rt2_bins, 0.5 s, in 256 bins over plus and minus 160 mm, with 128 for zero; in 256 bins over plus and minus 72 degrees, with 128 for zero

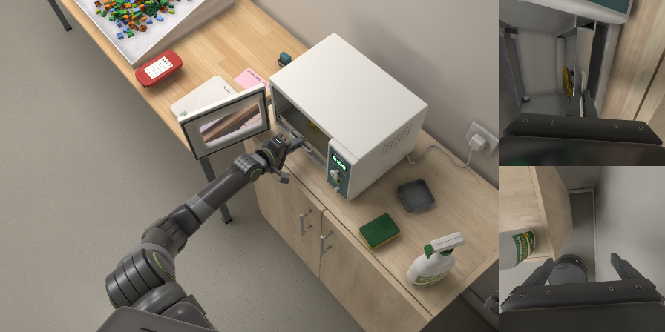R 643 -234 172, 0 0 -100, 0 -100 0, 110. L 641 469 76, 92 4 -40, -40 -1 -92, 5. Camera 179 -119 1297, 22 44 -87, 78 -61 -12

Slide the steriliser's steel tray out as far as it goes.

0 127 128 128 128 128 128 0 51 129 128 128 128 128 255
